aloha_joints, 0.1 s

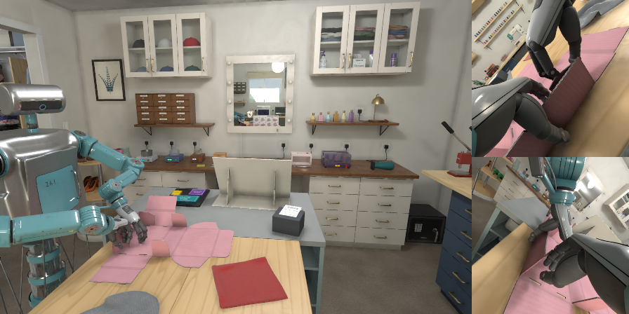R joints 64 48 -76 95 106 -44 -53, 466 -121 43, 4 22 -97, 16 96 22, 12, tips 15 33 124, 21 60 125, 4 60 125. L joints 66 13 -88 100 25 -79 75, 458 -39 16, 2 0 -100, -97 26 -2, 76, tips 15 -1 124, 21 -92 125, 4 -92 125. Torso joints 347. Base. Camera 1005 -979 585, -12 97 -22, 99 12 -1
[1.157, 0.224, -1.535, 1.744, 0.429, -1.381, 1.307, 0.79, 0.015, -0.001, 0.124, 0.021, -0.092, 0.125, 0.004, -0.092, 0.125, 1.115, 0.838, -1.320, 1.664, 1.852, -0.774, -0.920, 0.12, 0.015, 0.033, 0.124, 0.021, 0.060, 0.125, 0.004, 0.060, 0.125, 0.347, 0.000, 0.000, 0.000]

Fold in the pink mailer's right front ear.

[1.150, 0.216, -1.535, 1.702, 0.468, -1.358, 1.282, 0.85, 0.016, -0.002, 0.124, 0.021, -0.093, 0.125, 0.004, -0.104, 0.127, 1.149, 0.804, -1.367, 1.717, 1.760, -0.789, -0.812, 0.12, 0.015, 0.034, 0.124, 0.021, 0.061, 0.125, 0.004, 0.060, 0.125, 0.347, 0.000, 0.000, 0.000]
